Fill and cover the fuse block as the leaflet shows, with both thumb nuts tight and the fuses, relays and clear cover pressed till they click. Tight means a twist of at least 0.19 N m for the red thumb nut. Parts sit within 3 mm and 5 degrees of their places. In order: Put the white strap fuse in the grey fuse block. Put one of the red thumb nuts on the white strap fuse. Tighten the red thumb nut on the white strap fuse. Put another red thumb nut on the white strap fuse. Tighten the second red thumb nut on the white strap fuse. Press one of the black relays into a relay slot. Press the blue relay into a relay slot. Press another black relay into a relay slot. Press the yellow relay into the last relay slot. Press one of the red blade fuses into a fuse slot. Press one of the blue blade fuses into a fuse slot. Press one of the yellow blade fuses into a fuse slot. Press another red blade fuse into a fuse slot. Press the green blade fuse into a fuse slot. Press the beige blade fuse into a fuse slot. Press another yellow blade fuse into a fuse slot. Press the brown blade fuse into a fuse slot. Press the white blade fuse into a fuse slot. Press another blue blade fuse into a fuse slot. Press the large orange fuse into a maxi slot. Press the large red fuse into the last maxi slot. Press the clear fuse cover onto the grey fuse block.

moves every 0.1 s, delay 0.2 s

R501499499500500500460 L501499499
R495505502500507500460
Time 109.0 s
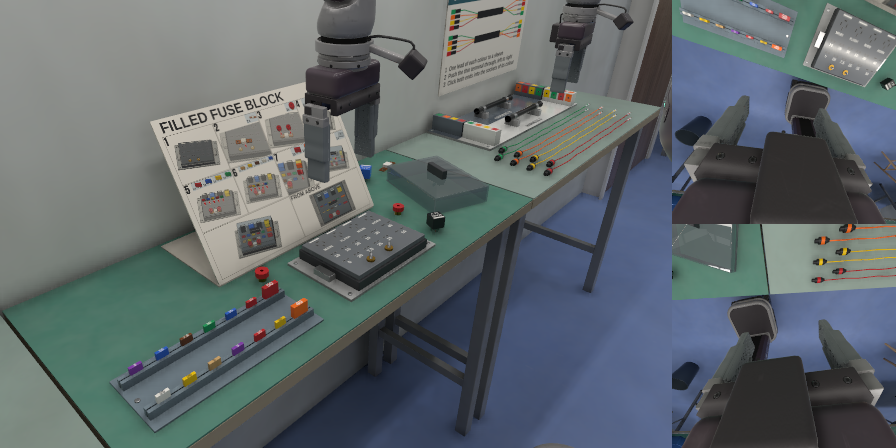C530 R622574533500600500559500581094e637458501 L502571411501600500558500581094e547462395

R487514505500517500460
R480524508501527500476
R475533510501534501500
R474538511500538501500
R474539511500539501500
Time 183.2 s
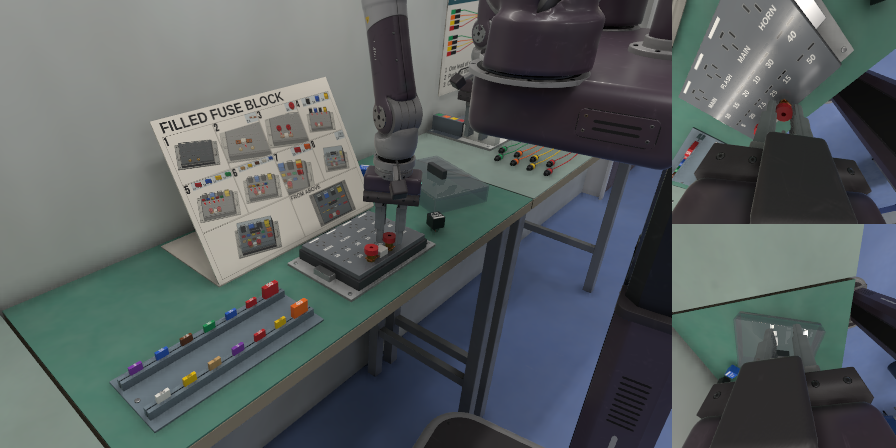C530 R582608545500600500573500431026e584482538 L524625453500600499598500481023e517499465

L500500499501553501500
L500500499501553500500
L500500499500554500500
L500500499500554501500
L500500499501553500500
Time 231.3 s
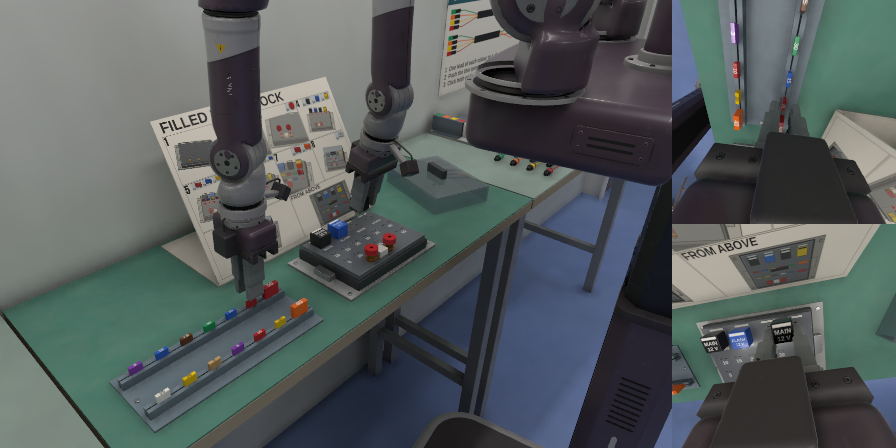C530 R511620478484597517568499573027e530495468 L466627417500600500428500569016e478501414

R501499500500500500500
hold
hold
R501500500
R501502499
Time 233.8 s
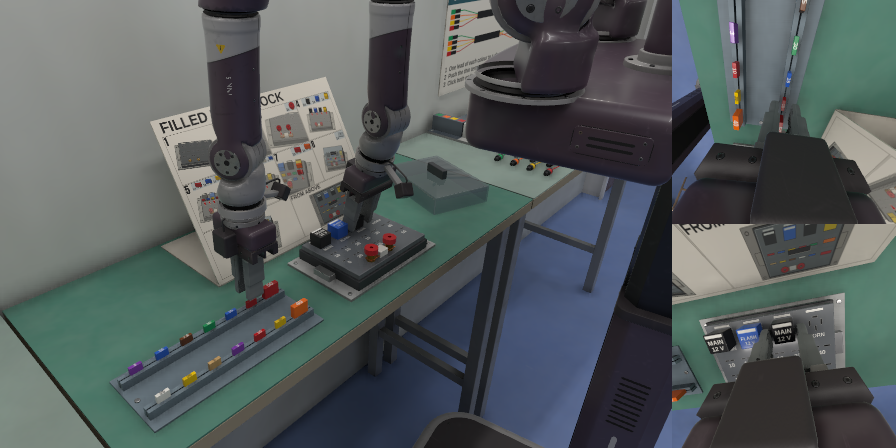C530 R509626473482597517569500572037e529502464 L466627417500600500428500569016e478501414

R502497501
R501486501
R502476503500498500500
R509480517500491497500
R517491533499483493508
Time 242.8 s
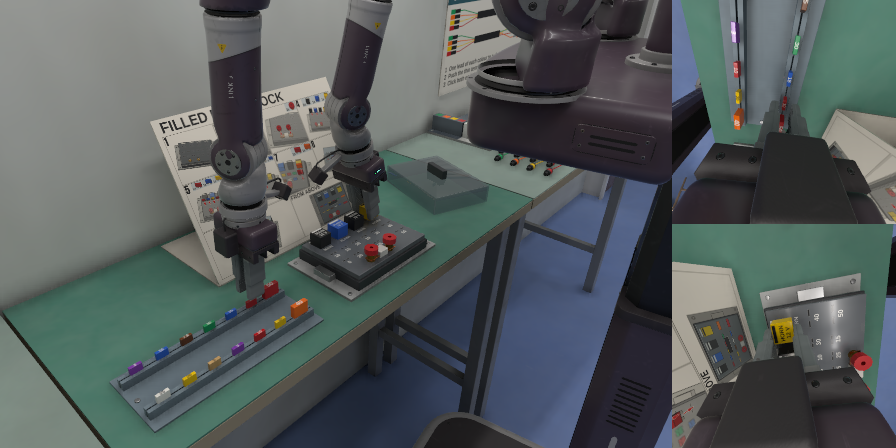C530 R513625481516597518573500432027e526504472 L466627417500600500428500569016e478501414

R501506500
R500505500
R500505500
hold
hold
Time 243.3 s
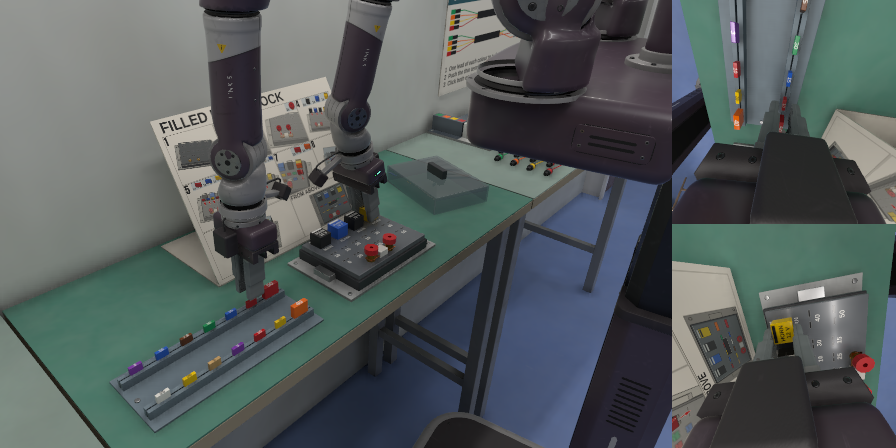C530 R513626481516597518573500431027e526505472 L466627417500600500428500569016e478501414

hold
R500502500
R501499500499500501510
R500499500499500501509
hold
hold
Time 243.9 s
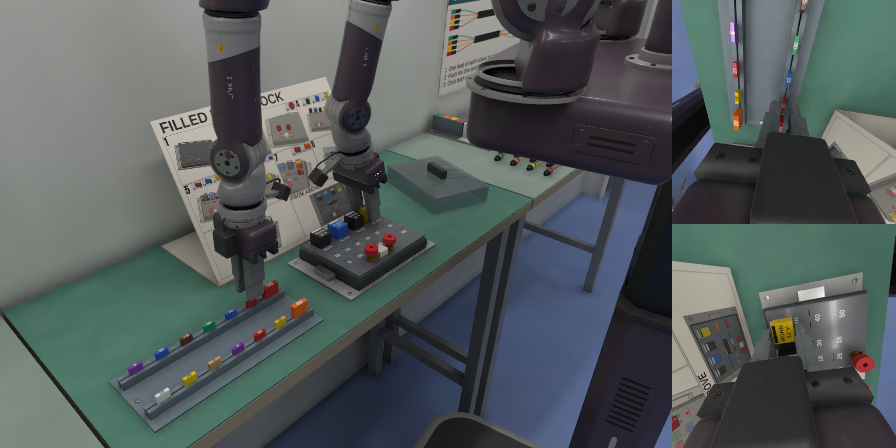C530 R513626481516597517573500431037e526505472 L466627417500600500428500569016e478501414

R502496500 L502500500
R502485500 L501507501500499500500
R503475503500499500500 L501514501500498500500
R511478513498492498500 L501513501500498500500
R522487525497484496496 L501509501
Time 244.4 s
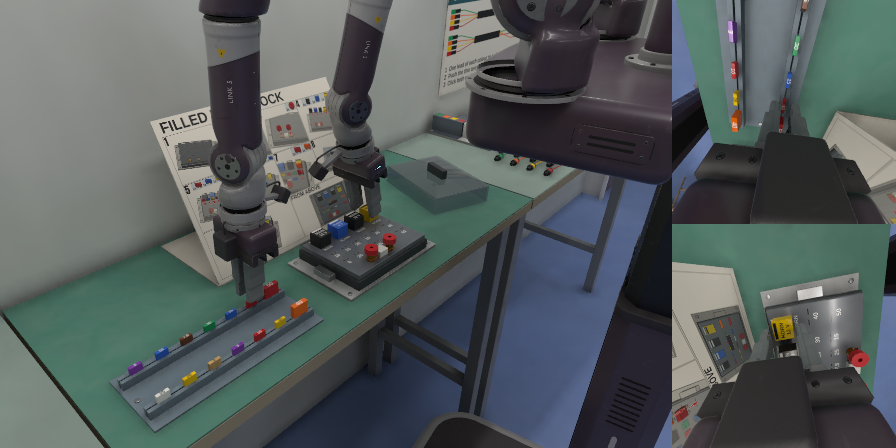C530 R513622481515597517573501432036e526502472 L466630417500600500427500568016e478502415

R530492534496479496500 L501504501
R533494538496477496500 L502500500500500501484
R534496539496476495500
R533497538496476496500 L501499500500500500500
R532498538495476498500
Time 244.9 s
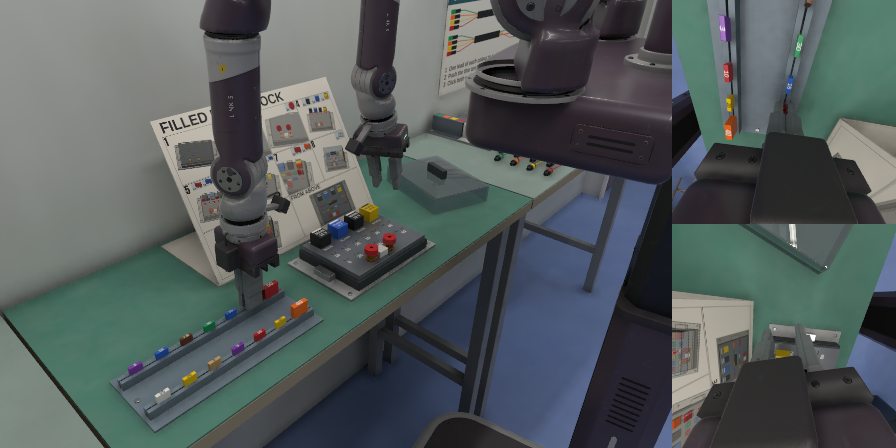C530 R526616497515597516592492461032e528492484 L466633417500600500426500567004e477507415

R532499538494476500500
R530500535493477502500
R528500531492479503500e525499547
R529501531492479504500
R530502533492477505500e539502550
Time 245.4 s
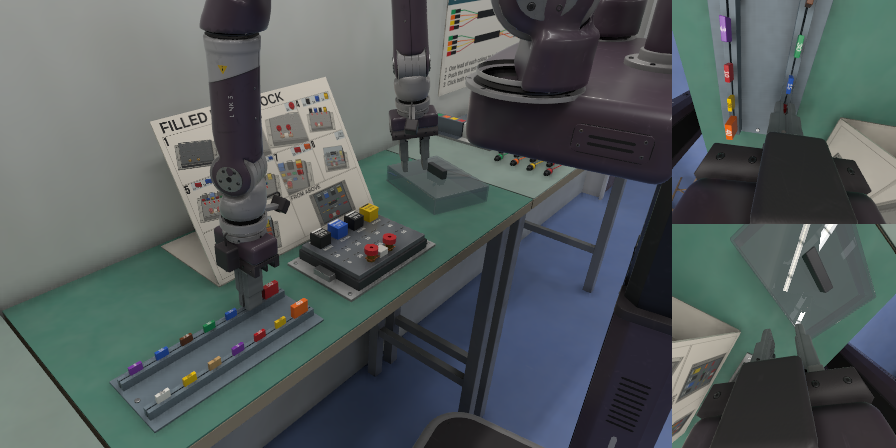C530 R543615517510599510599489507032e536489508 L466633417500600500426500567004e477507415

R527504529493478505500e536504544
R521506522494482504500
R513505513497489502500
R506501505
hold
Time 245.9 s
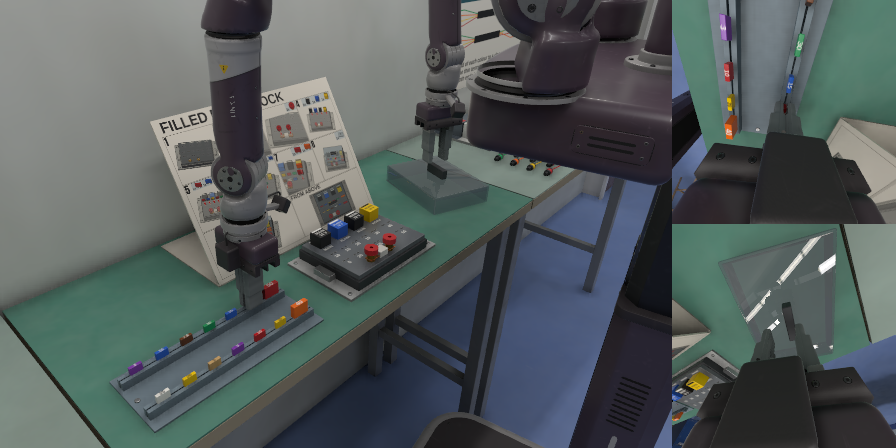C530 R557617533501600499590499543032e556490532 L466633417500600500426500567004e477507415

hold
R500500499
hold
hold
R500500500
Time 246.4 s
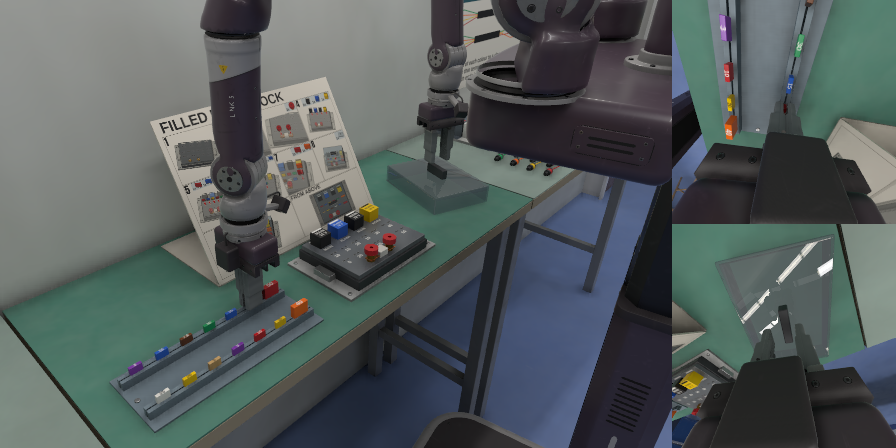C530 R558617534501600499589499545032e557491533 L466633417500600500426500567004e477507415

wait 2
R501500499500500501500 L501497500
L501484500
R501499500 L502471502
L512472510
L523481519
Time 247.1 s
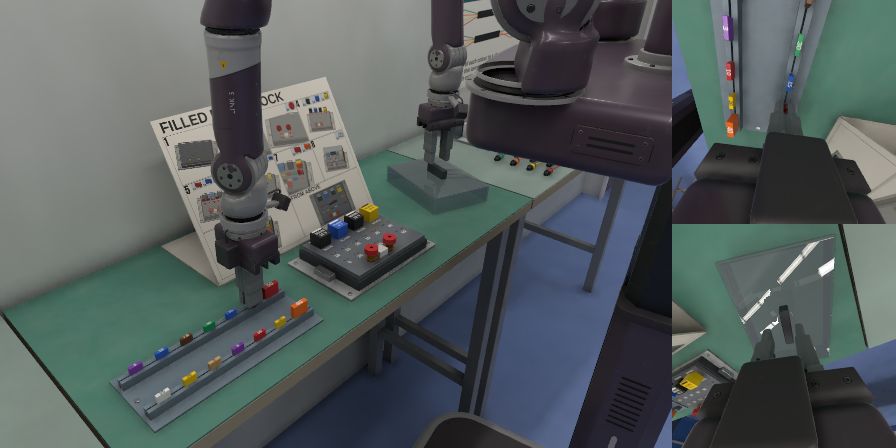C530 R558618533501600499589500545032e557491534 L466632417500600500426500567004e478504415

L530489527
L534494533
Re500500499 L537497535500501500500e516497540
L537499535
L536502534
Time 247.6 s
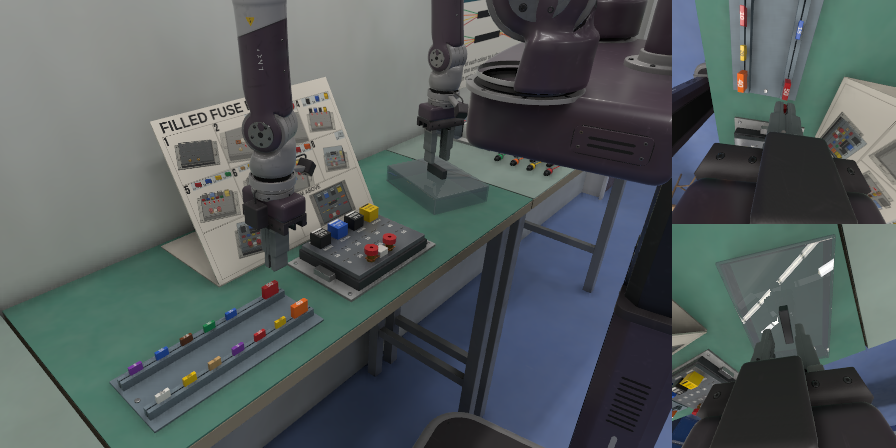C530 R558618534500600499589500545032e557491534 L476621427500600500426500567004e484494427

L536505532501500499500
L530507526
L521508519
L511505509
hold
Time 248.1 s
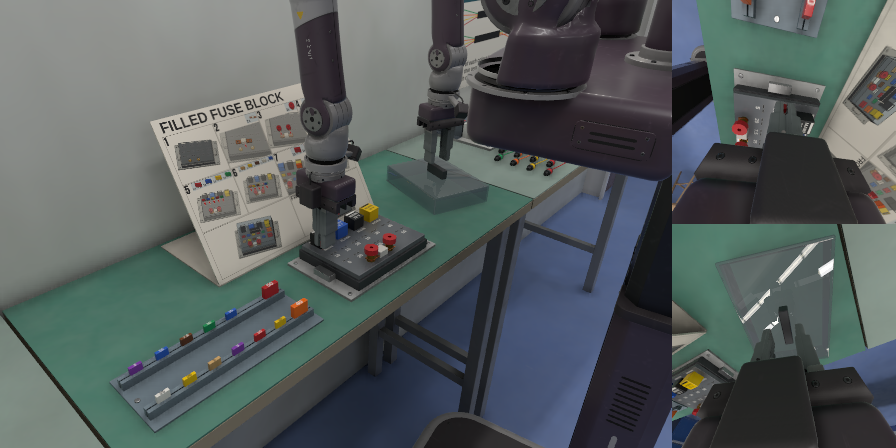C530 R558618534500600499589500545032e557491533 L496623447499600499427500568004e496495447

hold
L501501498
L501504498501501500500
L500507498
L500507499
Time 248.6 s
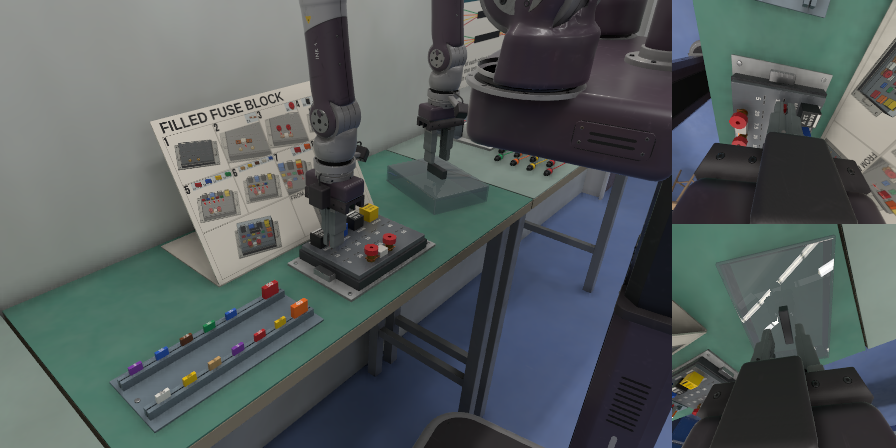C530 R558618534500600499589500545032e557491533 L499624449500600500427500568004e498497450

L500506499500500500500
L501506499
L501506499
hold
hold
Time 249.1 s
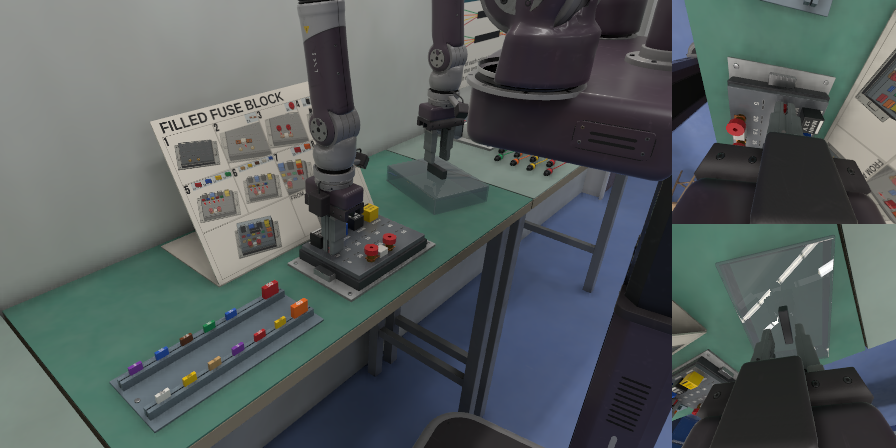C530 R558618534500600499589500545032e558491533 L499628449500600500427500569004e497500450

L501505499
hold
L501504499
L501504498
hold
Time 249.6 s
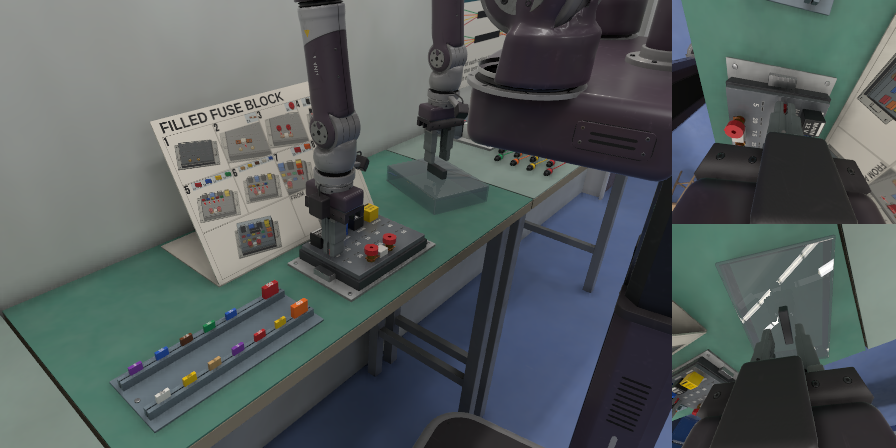C530 R558618534500600499589500545032e557491533 L499629449500600500427500569004e497501450

hold
L500499499
L500499499500500500510
L501499499500500500508
hold
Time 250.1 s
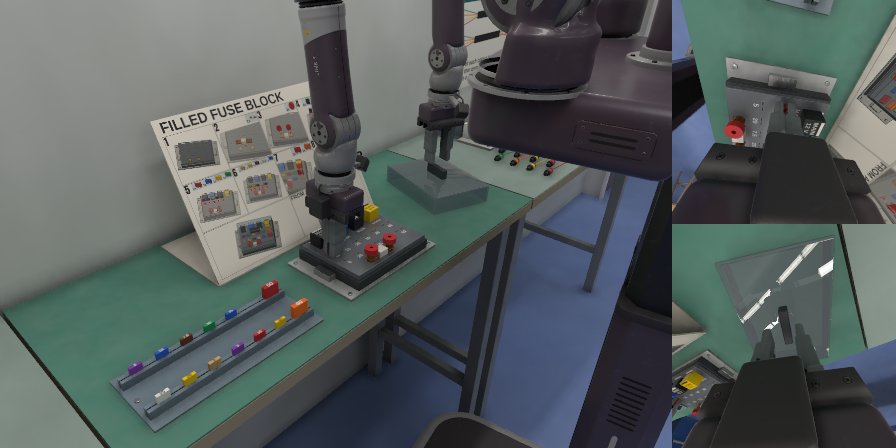C530 R558618534500600499589500545032e557491533 L499629449500600500427500569004e497501450

hold
L500498499
L500489499
L499480497
L489483488499500500500
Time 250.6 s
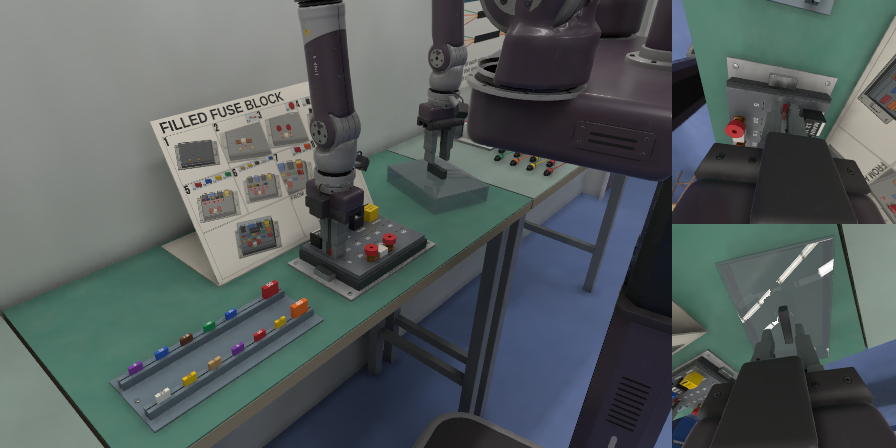C530 R558618534500600499589500545032e558491533 L499628449500600500427500569012e497501450

L478490477499500499504
L471496470
L467500466
L466501465
L467502465
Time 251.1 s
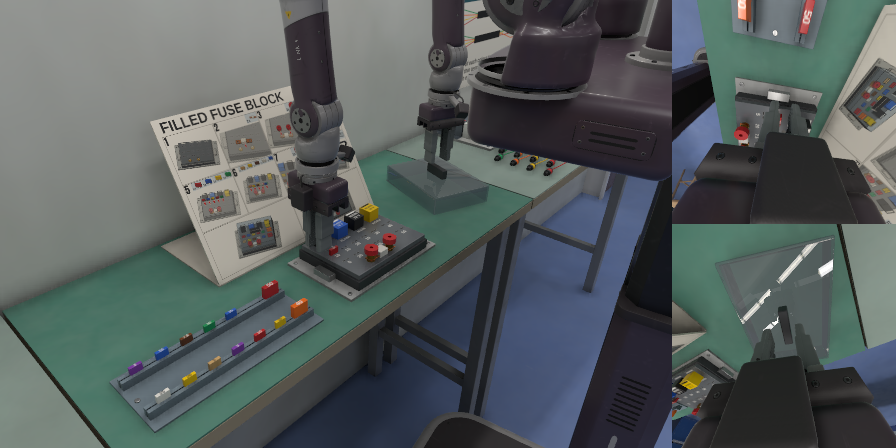C530 R558618534500600499589500545032e558491533 L491622441501600500427501569016e491494440

L467502465
L466503466500499501500
L465505466
L466506468
L472507474500500500500
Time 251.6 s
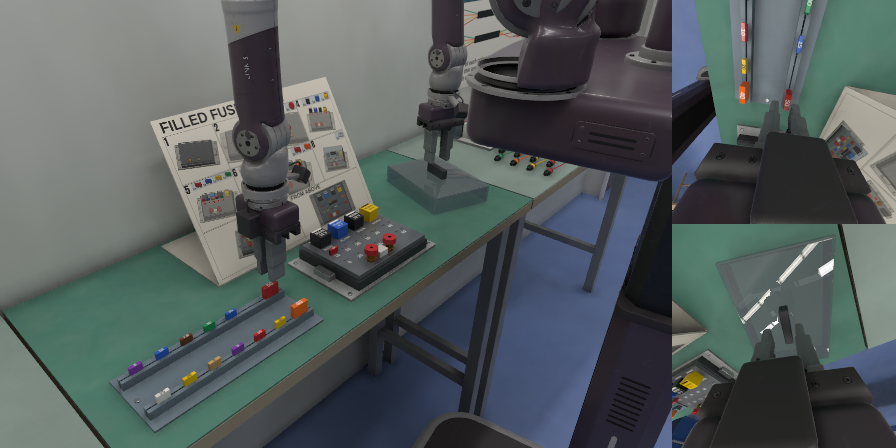C530 R558618534500600499589500545032e558491533 L474623423501600500427501568016e480496419

L481507480
L491504489
hold
hold
hold
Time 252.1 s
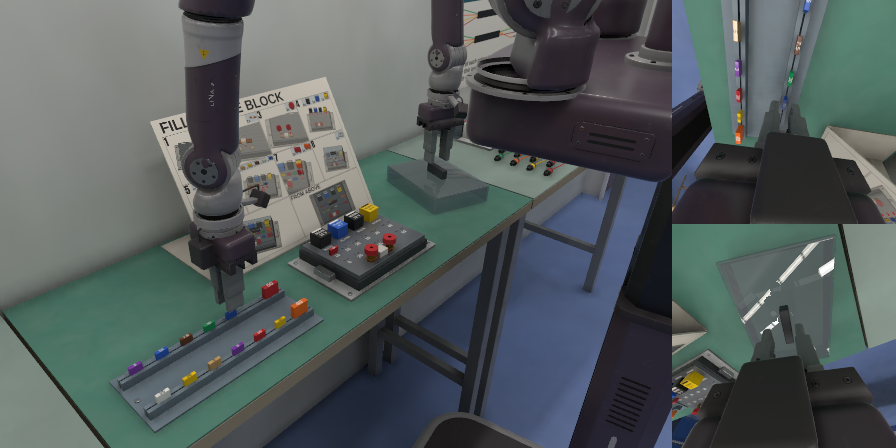C530 R557618533500600499589500545032e558491533 L460627409501600500427501568016e476502407

hold
hold
hold
L501499501
hold
hold
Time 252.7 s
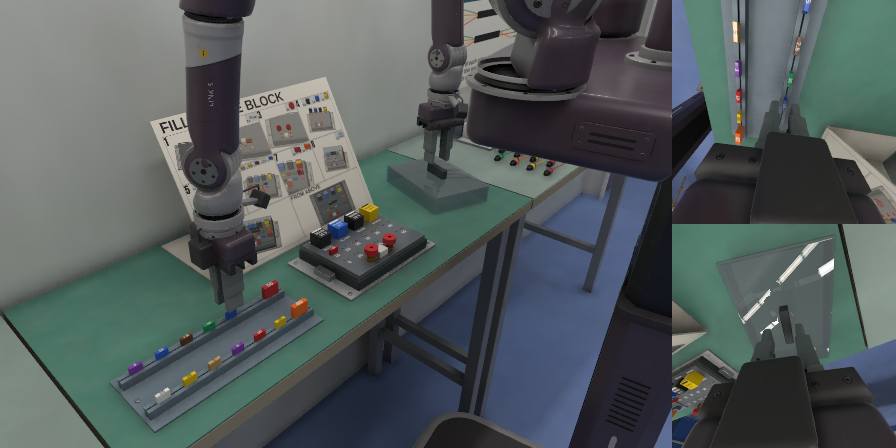C530 R557618534500600499589500545032e557491533 L460627409501600500427501568016e476502407

hold
L500507500
L500515500500500501500
L501514500
L501509500
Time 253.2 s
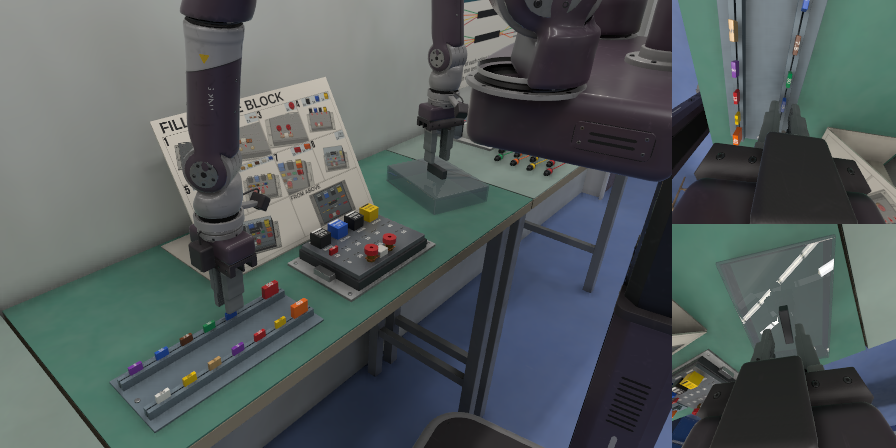C530 R558618534500600499589500545032e557491533 L459629410501600500427501568016e476503408

L501504499
hold
hold
hold
L501499500501499500484
hold
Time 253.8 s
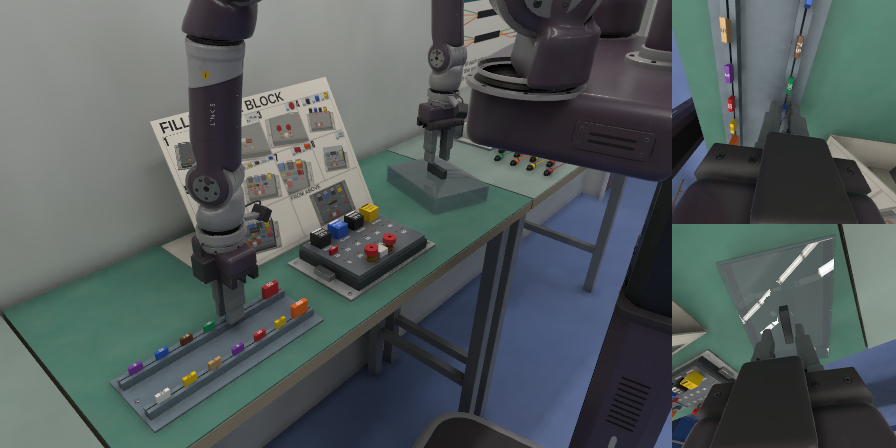C530 R558618534500600499589500545032e558491533 L459633410500600500427500568016e475508408

L501499500500500500500
hold
hold
hold
L501489500
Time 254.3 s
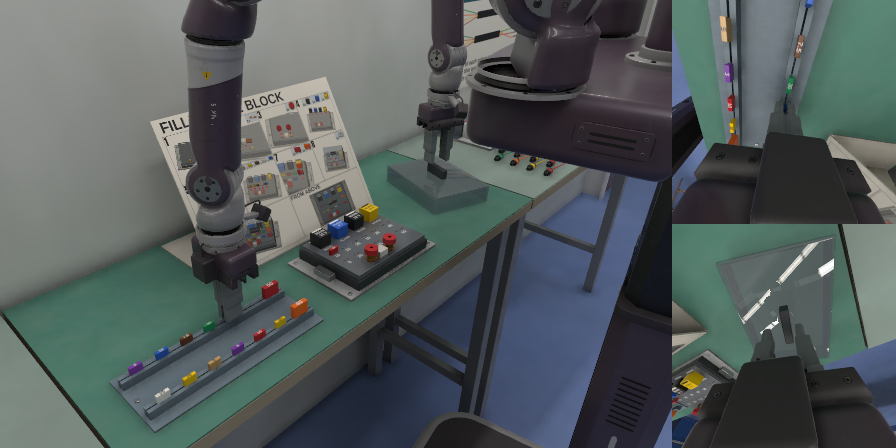C530 R558618534500600499589500545032e557491533 L459633410500600500426500567004e475507408

L503479501
L513479511
L524484523
L531488531500501500500
L535490535
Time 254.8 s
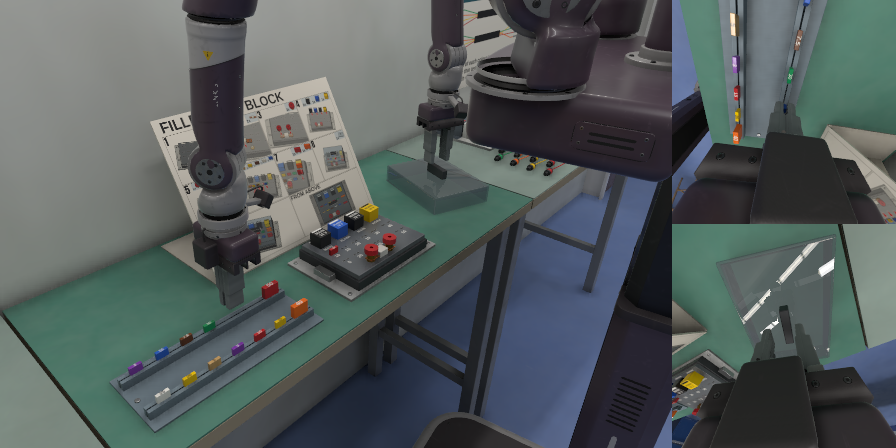C530 R557618533501600499589500545032e557491533 L462627412500600500426500567004e476501409

L536492536
L536493536
L536493536
L537494536
L537496537
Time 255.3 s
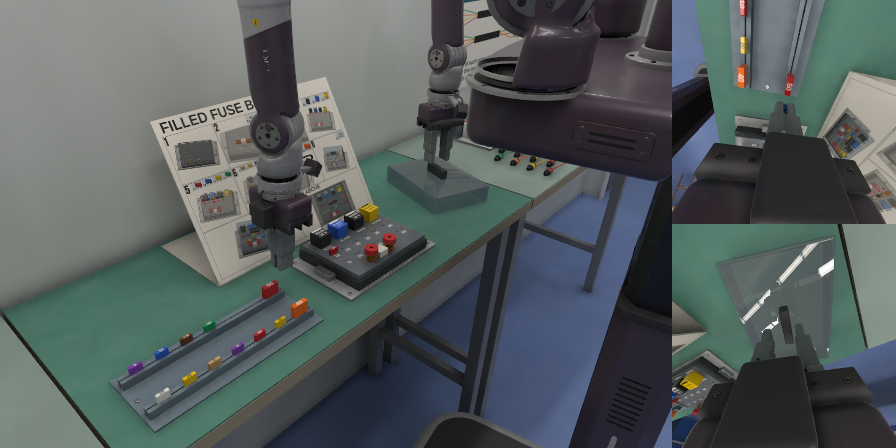C530 R558618534501600499589500545032e557491533 L480622430499600499427500568004e484494429

L537497536501501499500
L534500533
L528504527
L517509515
L506512504
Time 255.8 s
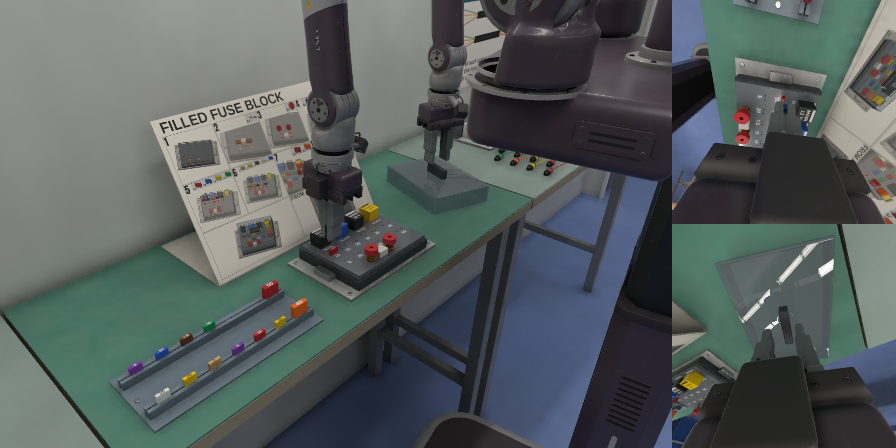C530 R558618534500600499589500545032e557491533 L500620450499600499427500569004e500493450

L500509499
L499503499
hold
Le497500506
hold
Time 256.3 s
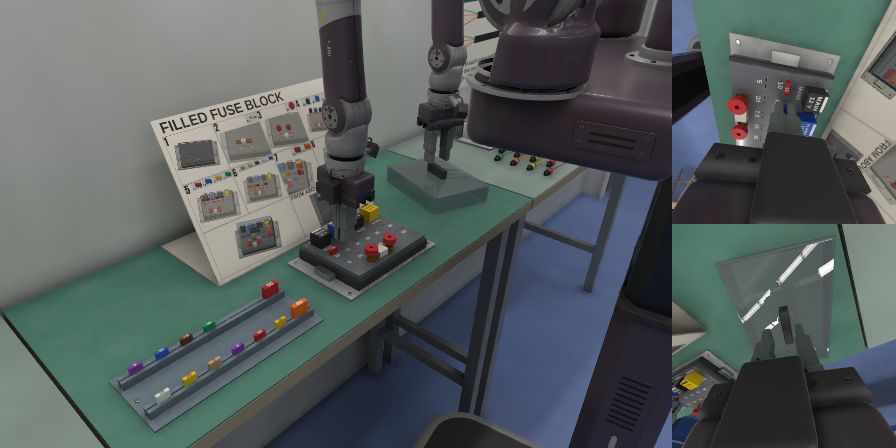C530 R558618534500600499589500545032e557491533 L504624454500600500427500569004e503497454

hold
hold
L500504498
L500509498
L500509499
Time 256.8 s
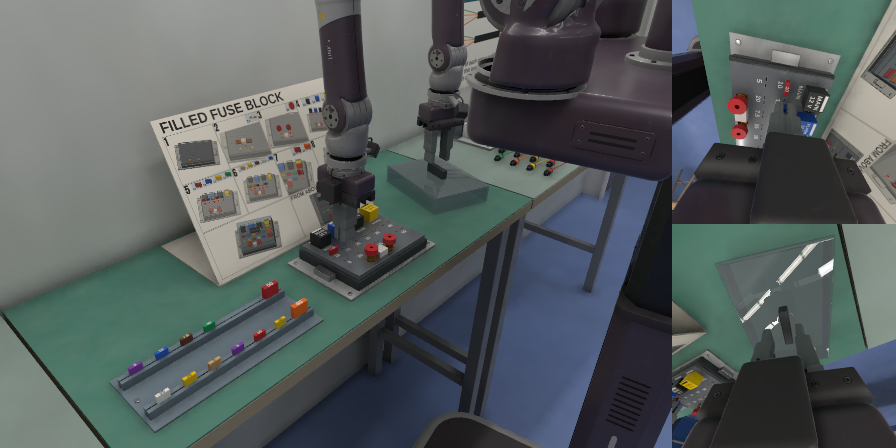C530 R558618534500600499589500545032e558491533 L504624454500600500427500569004e503497455

L500507499
L500506499
L500506499
hold
hold
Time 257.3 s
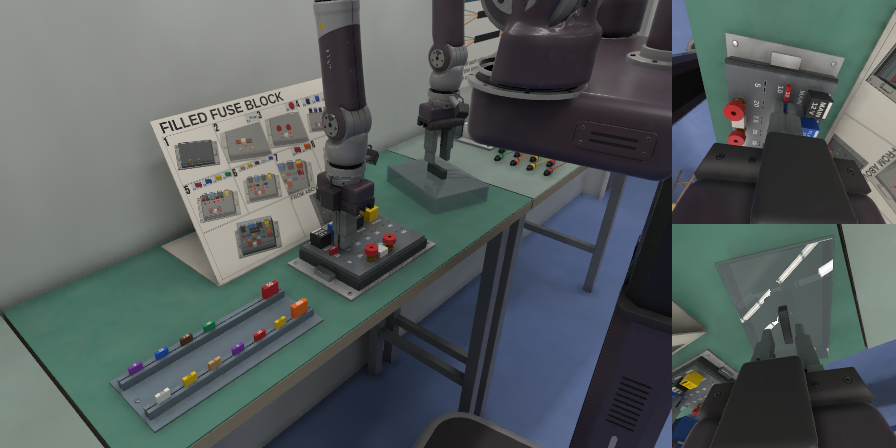C530 R558618534500600499589500545032e557491533 L504628454500600500427500569004e502501455

L500503499
L500504499
hold
hold
hold
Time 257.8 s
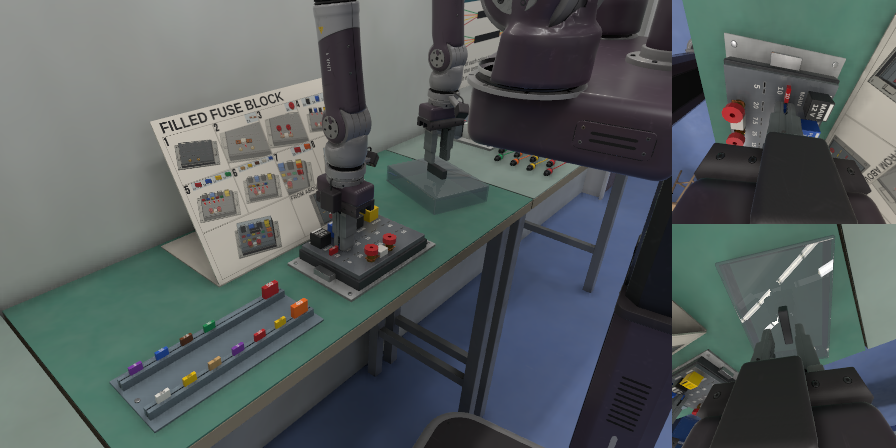C530 R558618534500600499589500545032e557491533 L504629454500600500427500569004e502501455

L500499499
L500499499500500500510
L500499499500500500508
hold
hold
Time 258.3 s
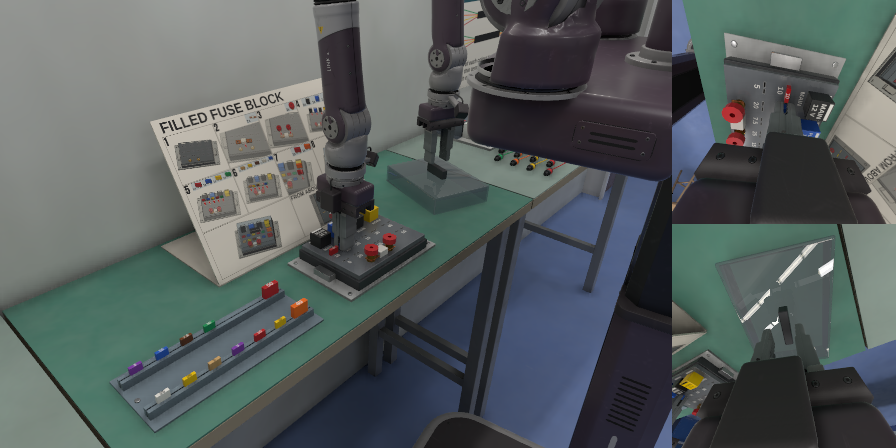C530 R558618534500600499589500545032e557491533 L504629454500600500427500569012e502501455

L501497499
L501489499
L500481497
L493483485
L486490472500499500504
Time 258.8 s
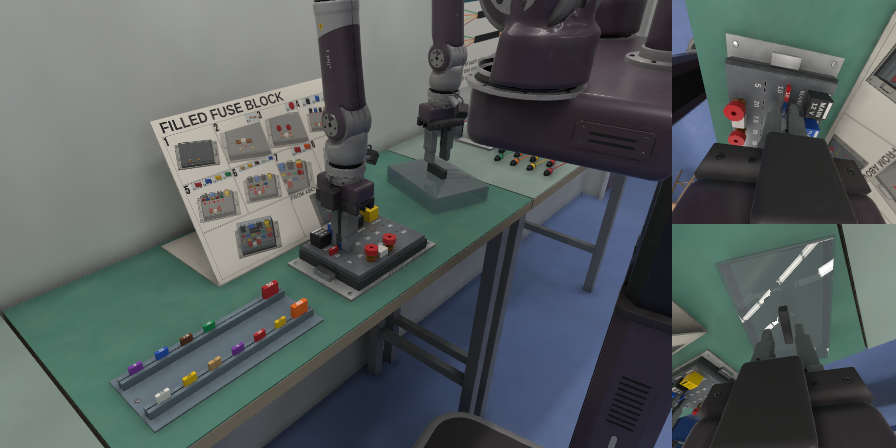C530 R558618534500600499589500545032e557491533 L504627454500600500427500569012e503499455

L482496463
L479500458
L479501456
L479502456
L479503457
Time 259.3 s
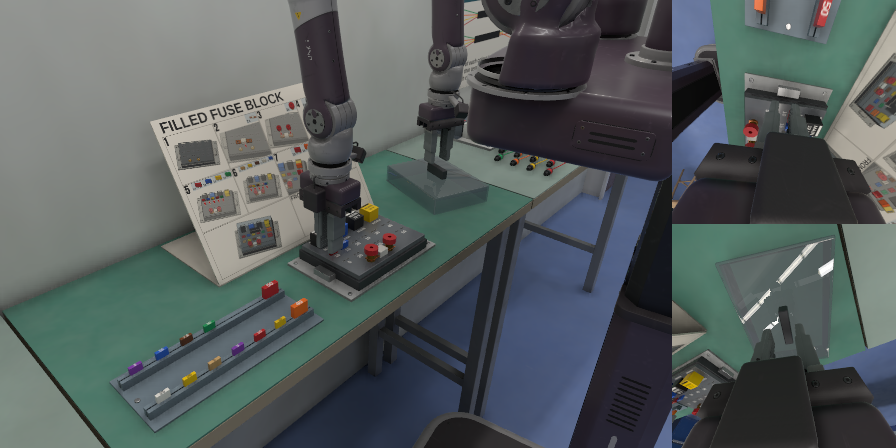C530 R558618534500600499589500545032e558491533 L496622439501600500427500568016e492495441

L479504457
L479505457
L480506459
L484508467
L488508476
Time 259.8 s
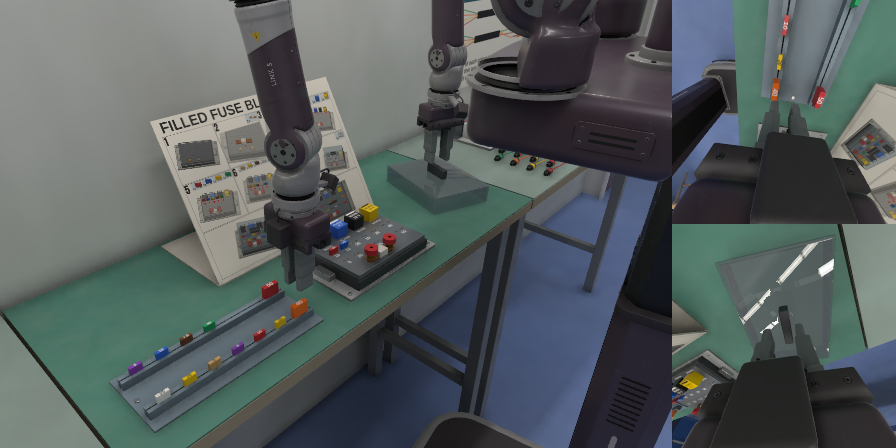C530 R558618534500600499589500545032e558491533 L484624415501600501427500568016e480497416

L494505487
hold
hold
hold
L501507501
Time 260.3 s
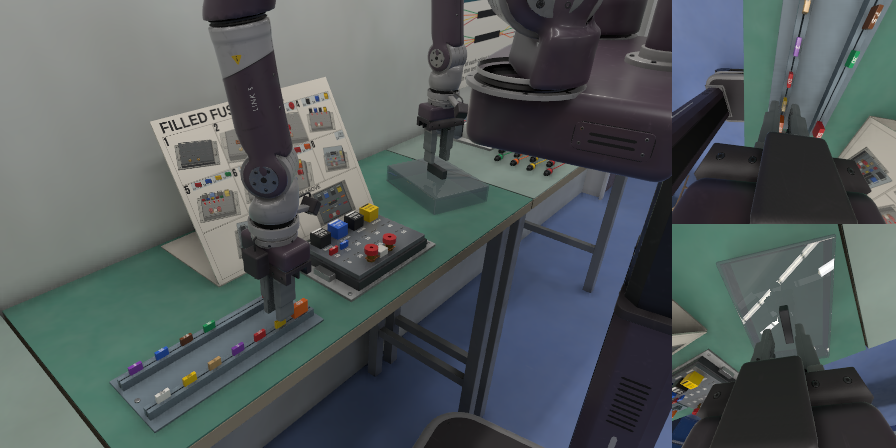C530 R557618534500600499589500545032e558491533 L479627404501600500427500568016e478500404

L501514501500499501500
L501514501
L501509500
L501504500
hold
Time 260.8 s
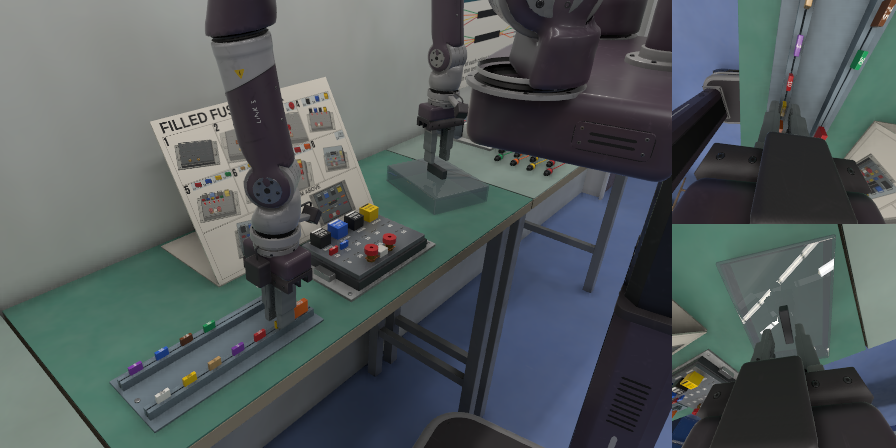C530 R558618534500600499589500545032e557491533 L479632405500600500426500567016e477505405

hold
L501499500500500500484
hold
hold
hold
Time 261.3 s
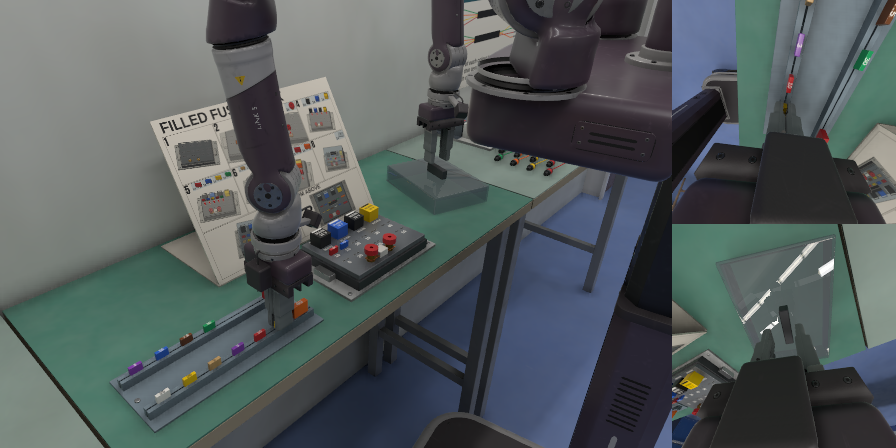C530 R558618534500600499589500545032e557491533 L479633405500600500426500567004e477506405

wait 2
L500484499
L501470502
L509471513
L516480526
L521487537
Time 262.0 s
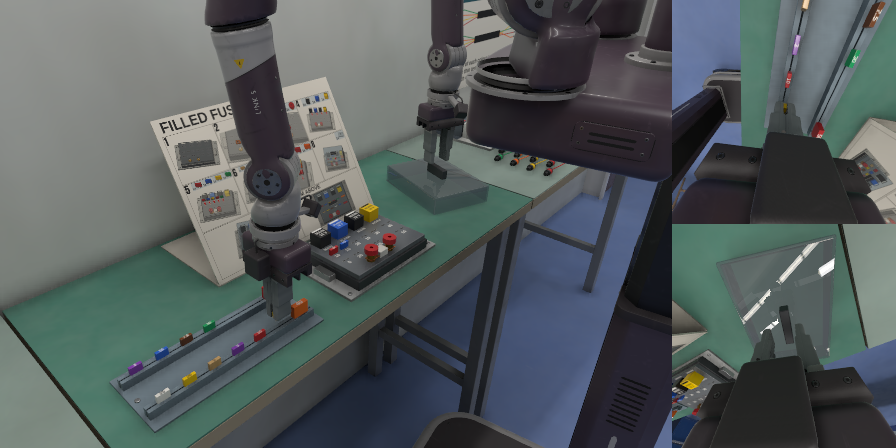C530 R557618534501600499589500545032e557491533 L479627406499600500426499567004e478499405

L525491543500501499500
L526493545
L526495545
L526496544
L527497544
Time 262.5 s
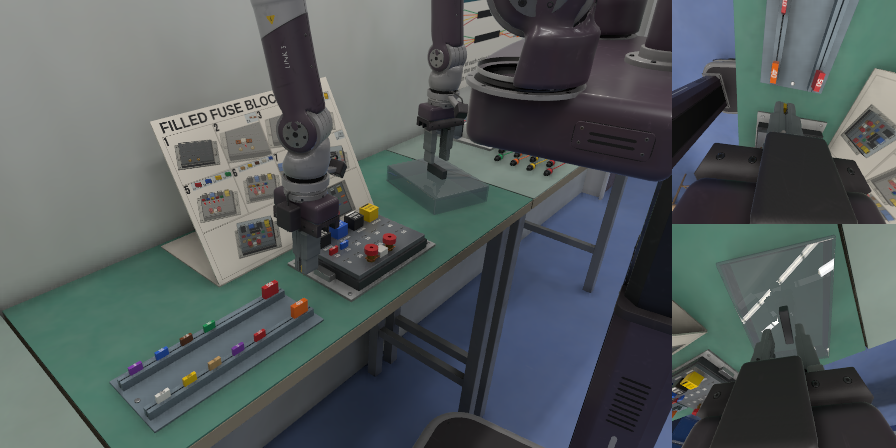C530 R557618534501600499589500545032e557491533 L490620425500600499427501568004e486492428

L527499544
L525501544501501499500
L523504540
L520507533
L511510519
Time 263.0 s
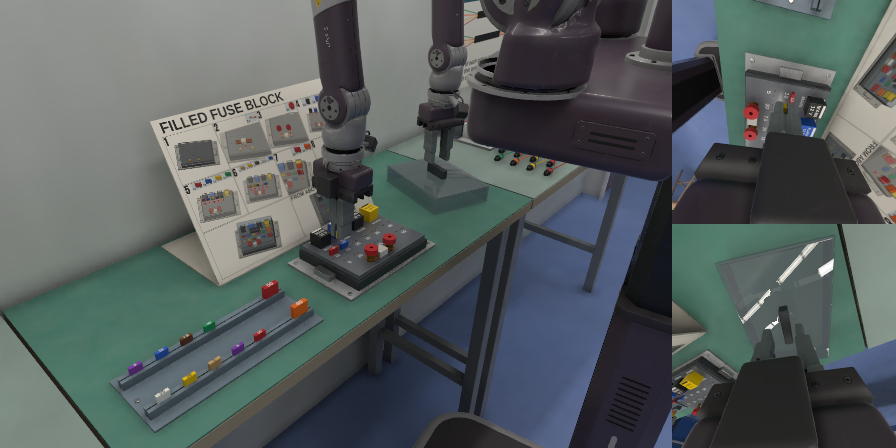C530 R558618534500600499589500545032e557491533 L503619450500600499427501568004e503492452

L504513505
L501509499501500500500
hold
hold
hold
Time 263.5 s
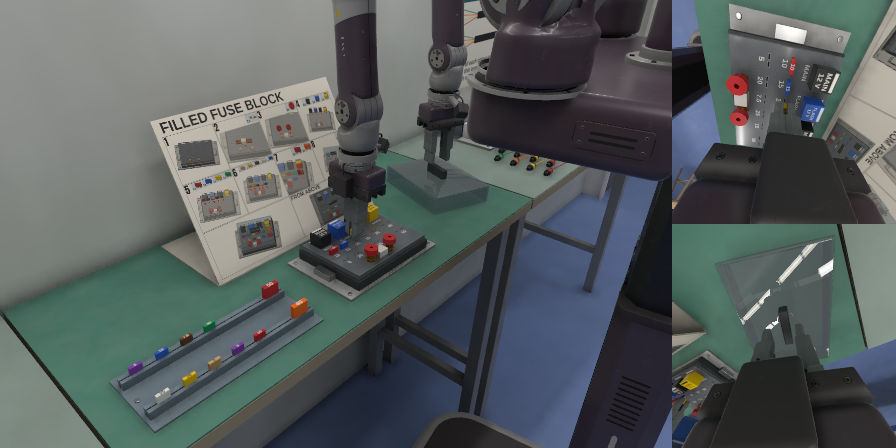C530 R558618534500600499589500545032e557491533 L509624459500600499427501568004e509497459

hold
L500500499
L500504499
L500509499501500500500
L500509498
